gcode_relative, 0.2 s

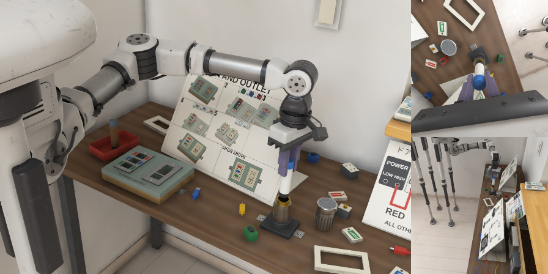R 692 -302 875, 0 1 -100, -96 27 0, 24. Base. Camera -171 -617 1459, 74 46 -49, 54 -84 2

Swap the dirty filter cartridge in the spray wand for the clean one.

G91 G1 X0.4 Y-1.0 Z-7.4 A0.0 B0.0 C0.0 S15.0
